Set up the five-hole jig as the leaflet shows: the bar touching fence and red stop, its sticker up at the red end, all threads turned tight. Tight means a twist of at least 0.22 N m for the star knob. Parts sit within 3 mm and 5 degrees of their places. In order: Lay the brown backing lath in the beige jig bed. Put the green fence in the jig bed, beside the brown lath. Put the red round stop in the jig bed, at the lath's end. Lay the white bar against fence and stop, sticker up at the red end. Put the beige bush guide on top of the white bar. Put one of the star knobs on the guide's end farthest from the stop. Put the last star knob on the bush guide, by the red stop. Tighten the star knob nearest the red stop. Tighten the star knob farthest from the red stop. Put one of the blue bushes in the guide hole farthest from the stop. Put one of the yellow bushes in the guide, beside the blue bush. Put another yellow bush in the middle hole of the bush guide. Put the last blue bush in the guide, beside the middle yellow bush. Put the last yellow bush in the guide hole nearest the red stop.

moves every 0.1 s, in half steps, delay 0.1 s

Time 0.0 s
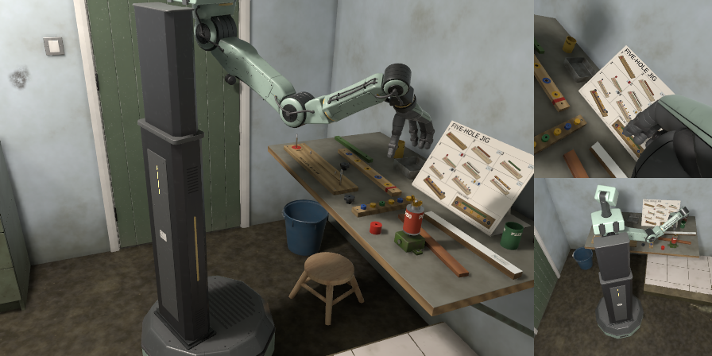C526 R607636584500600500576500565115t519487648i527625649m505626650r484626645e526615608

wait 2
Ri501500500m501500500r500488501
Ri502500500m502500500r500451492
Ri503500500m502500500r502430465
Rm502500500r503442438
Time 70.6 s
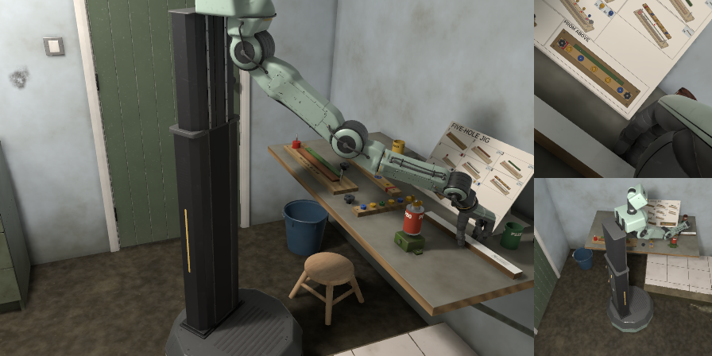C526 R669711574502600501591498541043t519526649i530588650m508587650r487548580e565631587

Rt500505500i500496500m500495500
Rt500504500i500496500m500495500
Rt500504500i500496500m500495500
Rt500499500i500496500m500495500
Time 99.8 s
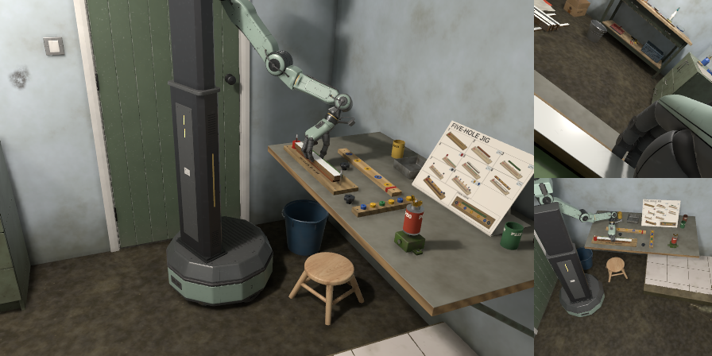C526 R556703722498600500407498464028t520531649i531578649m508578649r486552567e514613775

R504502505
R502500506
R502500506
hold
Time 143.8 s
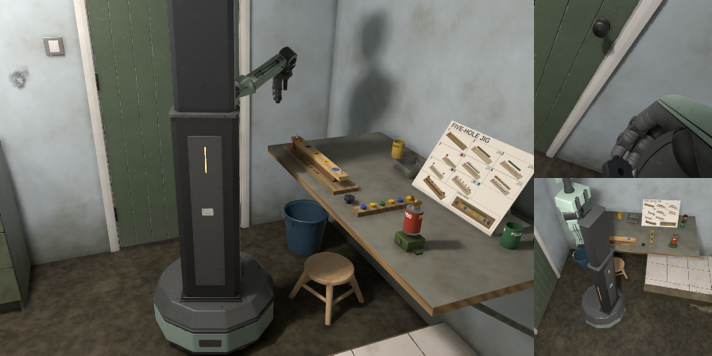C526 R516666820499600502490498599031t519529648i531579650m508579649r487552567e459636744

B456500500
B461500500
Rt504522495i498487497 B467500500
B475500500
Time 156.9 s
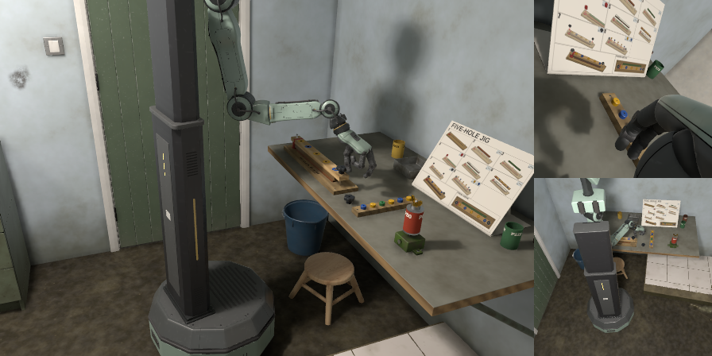C526 R590691661502600499583498444054t517522648i531595650m508596649r487548579e477637690

R502500493t502495500
R500500500
hold
hold
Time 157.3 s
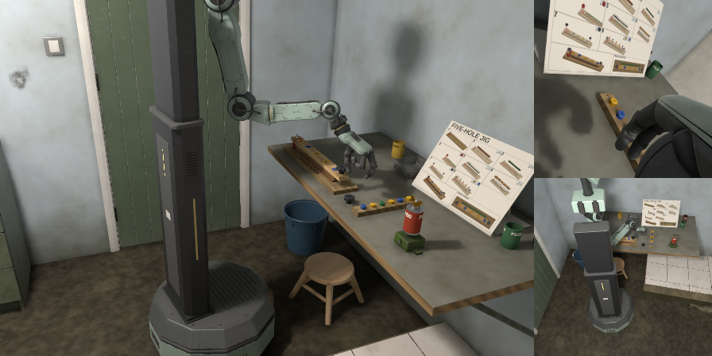C526 R590691660502600498583497444059t518517648i531595650m508596649r487548579e477637689

hold
R500486497
R500468497t501502500i500499500m500499500
R500454497i500500501m500500501
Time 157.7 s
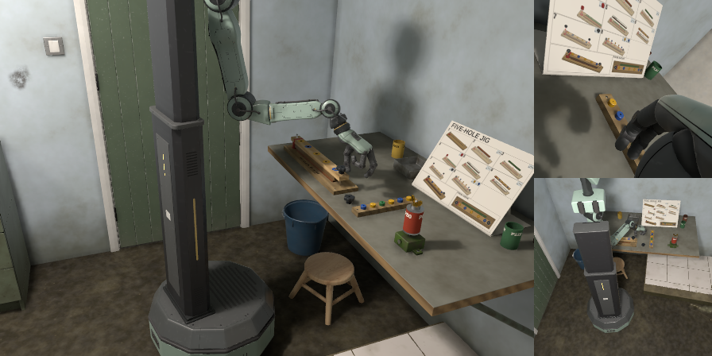C526 R590688660502600498583497444059t519517648i531595650m508596649r487548579e477637689

R497450497500498500500t501508500i499496500m500497500r500500499
R494456489500494500500t500501500i500499500m500499500r500501500
R488470479501492502500t500502501i500498500m500498500
R482490465501488502500t500498500r500500501
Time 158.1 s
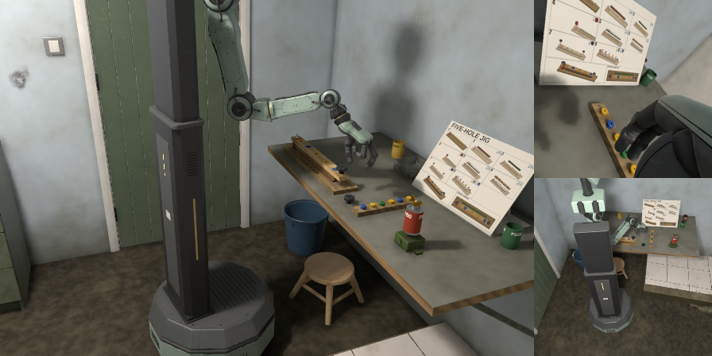C526 R589679657502600499585497447053t519521648i531593650m508594650r487549579e477637689

R476506455500486500500
R471526449500482500500
R471542449500480500500t500499500
R476554460500484500500
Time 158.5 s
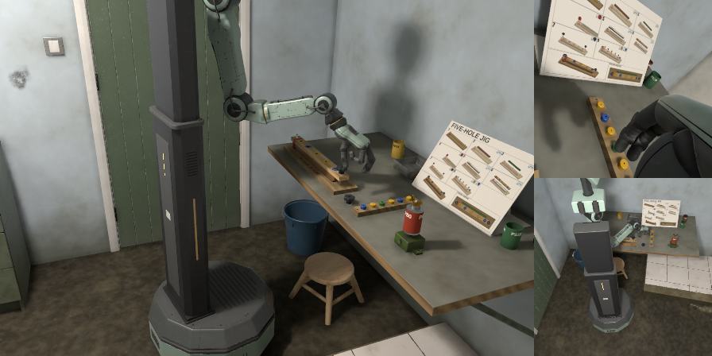C526 R583684647502600499591498459054t519520648i531592650m508593650r487548580e473637687

R485556476500488500500
R494548489
R500536497
R500520500
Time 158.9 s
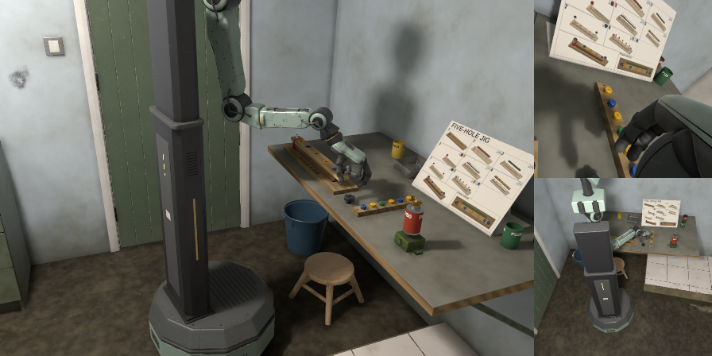C526 R581694643502600500593498464054t519520648i531592650m508593650r487548580e472638687

hold
hold
hold
R500512500
R500528500499500498500
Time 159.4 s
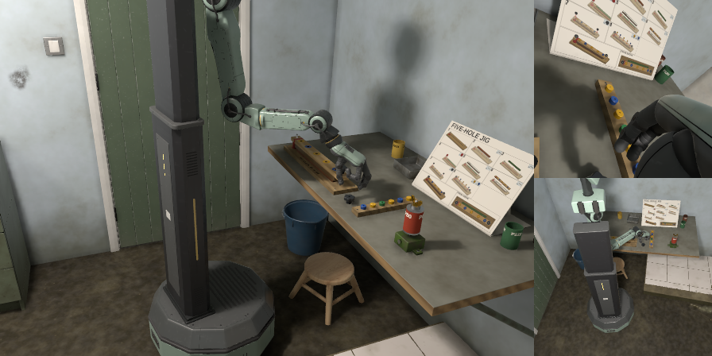C526 R581695643502600499593498464054t519520648i531592650m508593650r487548580e472638687

R498538501
R498540501
R500538500
R500534500
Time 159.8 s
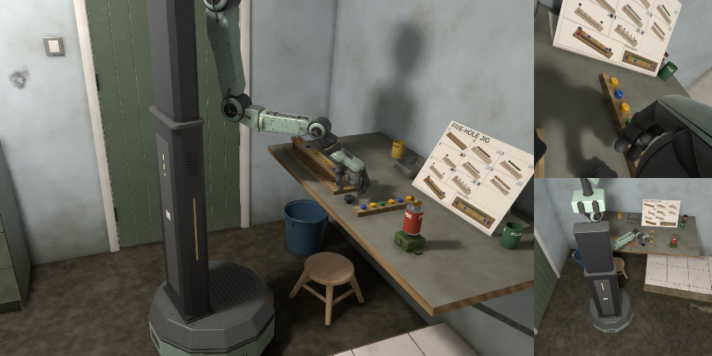C526 R581704643502600499593497464054t519520648i531592650m508593650r487548580e472638687

R499528498
R499522498
R500512500
hold
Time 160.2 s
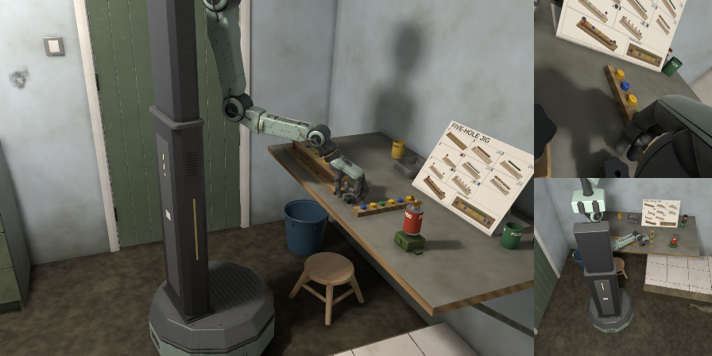C526 R581710643502600499593497464054t519520648i531592650m508593650r487548580e473637686

hold
Rt500501500i500498500m500498500
Rt500505500i500495500m500495500
Ri500494500m500495500
Ri500494500m500495500
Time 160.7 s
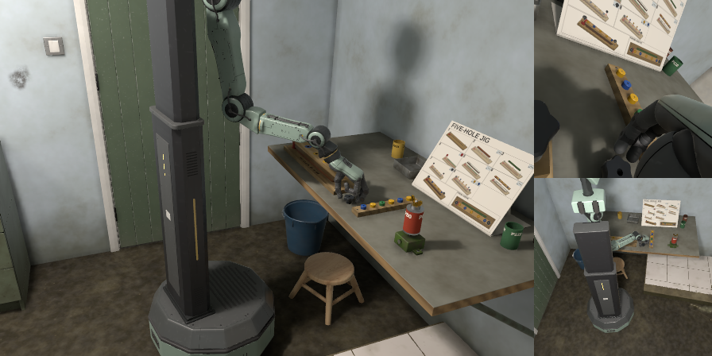C526 R581710643503600499593497464048t519522648i531589650m508590650r487548580e473637686

Rt500503500i500494500m500495500
Rt500503500i500494500m500495500
Rt500503500i500494500m500495500
Rt500504500i500494500m500495500
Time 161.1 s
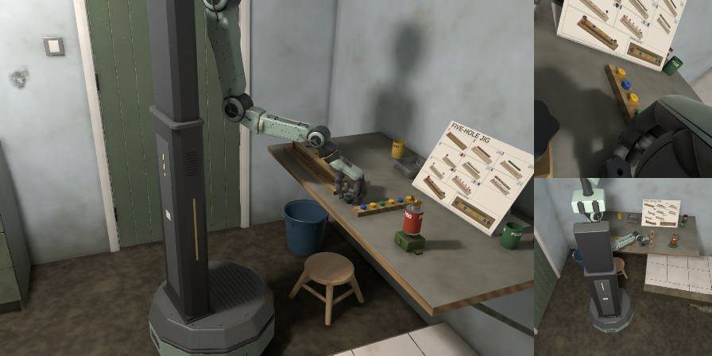C526 R581710643503600499593497464037t519526648i531581650m508583650r487548580e473637686

Rt500499500i500499500m500495500
Rm500495500
Rm500495500
Rt501507499i499495499m500498499
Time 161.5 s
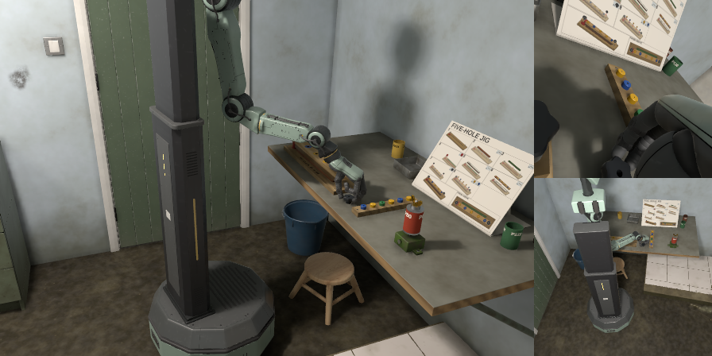C526 R581710643503600499593497464035t519524649i531580650m508577650r487548580e473637686

Rt501518497i499490498m500495498r500500497
Rt501521496i499490497m500494497r500500496
Rt501522495i499488497m500491496
Rt502523494i498487496r500500496
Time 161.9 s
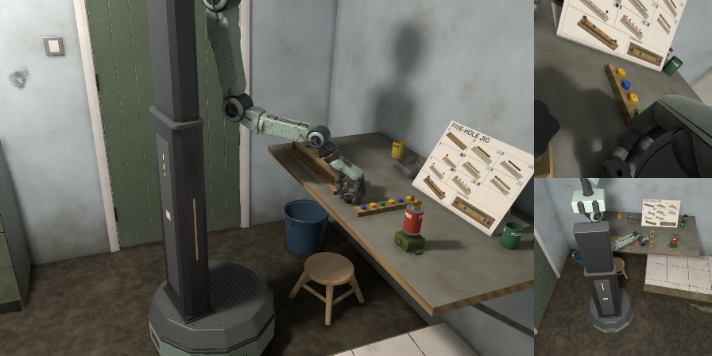C526 R581710643503600499593497464031t519527648i531578650m508577650r487548577e473637686

Rt502524494i498486496m499489496
Rr500500497
Rr500501497
R500498500
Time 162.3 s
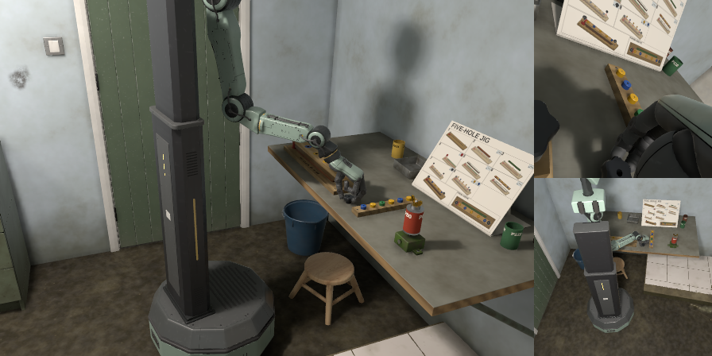C526 R581710643503600499593497464031t519528648i531578650m508576649r487548573e473637686

R500484500m500490496r500501497
R498464501
R496444508500494500500r500501497
R491430518500486500500
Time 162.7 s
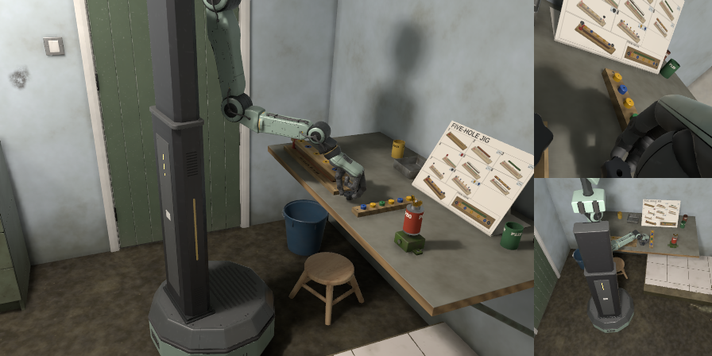C526 R581702644503600499594497466031t519527648i531578650m508576649r487550569e471638687

R484422534500476500500t502526493i498486496r500501498
R475420551500468500500t503529492i498484495m500488495r500501499
R469426566500464500500t503532490i497483494m500487494
R466438579500462503500t503534489i497482494m499486494
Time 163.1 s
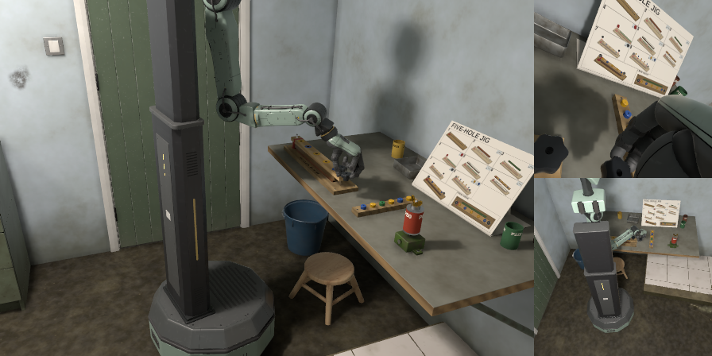C526 R577687652504600498599496483030t519528648i532578650m508576649r487551567e467638689

R465448587500458503500
R465456590501456502500t503533490
R465464593503456500500
R466468597500456500500
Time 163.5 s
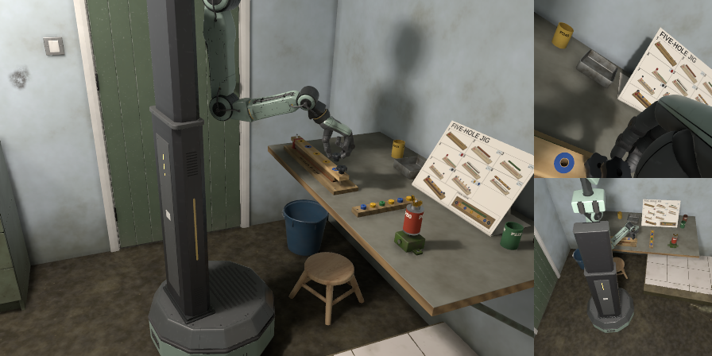C526 R569676671504600498599497515030t519528648i531578650m507576649r487551567e460639692

R465474600501454502500
R465478600501454502500
R465482600503454500500
R467486602503452500500
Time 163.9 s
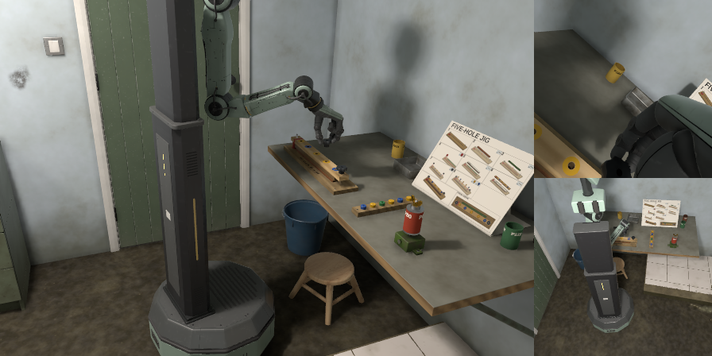C526 R561670696505600499586497550030t519528648i531578650m507576649r487551567e454638694

R468488603501452502500
R469490602503454503500
R471494604503454503500
R471496604503456500500
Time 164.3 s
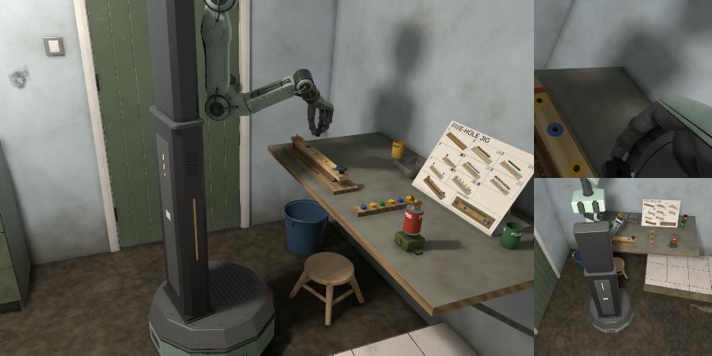C526 R554668718504600500563498577030t519528648i531578650m507576649r487551567e455639693

R471498604503456500500
R469500605503456503500
R469504605503456503500
R471508604503458503500
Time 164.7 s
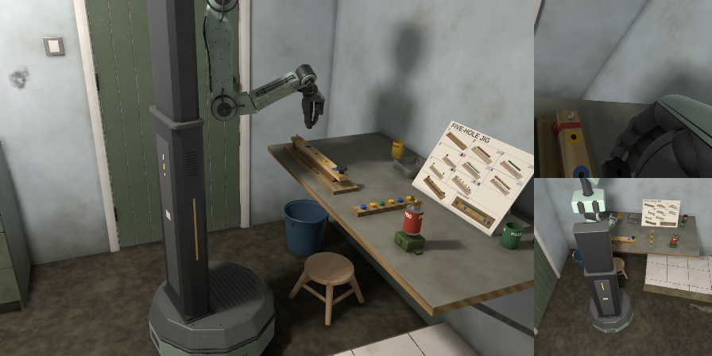C526 R548667738503600501539498592030t519528648i531578650m507576649r487551567e459639693

R472514602501460502500
R472520602503460500500
R473530597504462502500
R475542587503466503500
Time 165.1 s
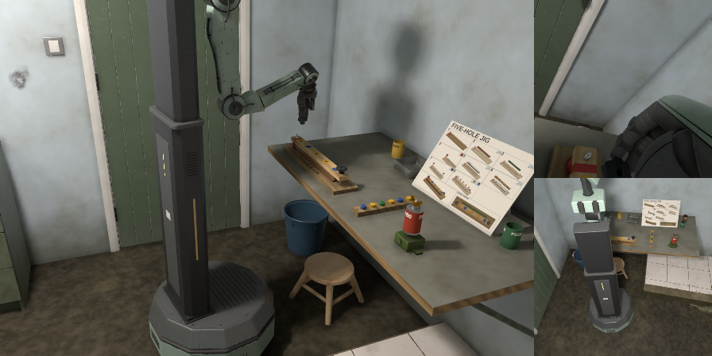C526 R542671760502600502509498600030t519528648i531578650m507576649r487551567e466638696

R480552565501472502500
R487558541503480500500
R494552521503488500500
R499538506
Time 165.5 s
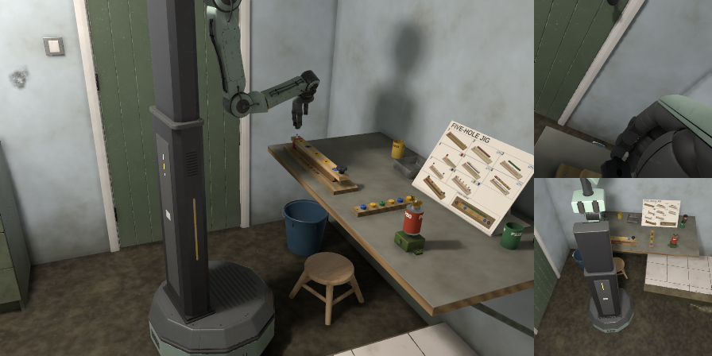C526 R538682772500600502490498600030t519528648i531578650m507576649r487551567e472638700

R500520500
Rt502530491i497483495m500489496
Rt501524494i498486496m500492497r500501500
R500500500
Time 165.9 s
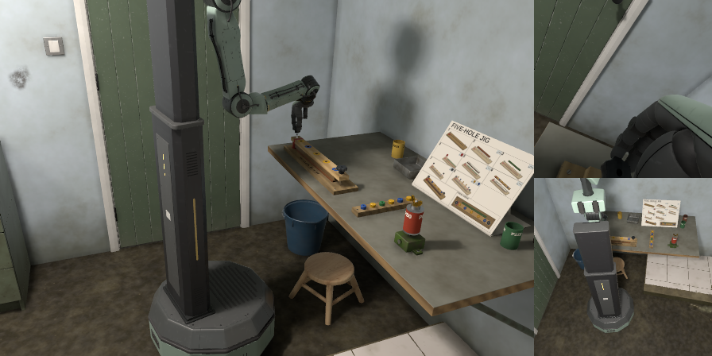C526 R538686773500600503489497599030t519528648i531578650m508576649r487551567e472638700

hold
R501504502t502524494
R504506502
R503508500
